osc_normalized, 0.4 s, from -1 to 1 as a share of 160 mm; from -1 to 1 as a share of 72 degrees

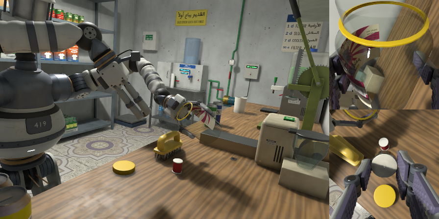R 500 66 209, 44 45 -77, 59 -80 -13, 35. L 619 216 159, 90 -39 -20, -37 -44 -82, 83. Camera 867 -407 342, -51 83 -22, 84 54 8

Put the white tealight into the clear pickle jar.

[0.246, 0.408, 0.088, 0.093, -0.131, 0.076, 0.50, 0.000, 0.000, 0.000, 0.000, 0.000, 0.000, -0.21]
